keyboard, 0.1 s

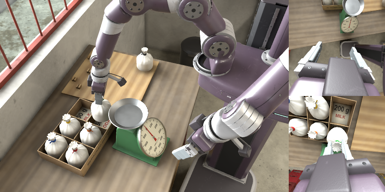R -190 877 763, -14 99 0, 7 1 100, 30. L 118 665 420, -36 88 30, 63 0 77, 94. Base. Camera 1862, -1 75 66, 100 1 0

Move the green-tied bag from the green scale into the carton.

R> f4 x10
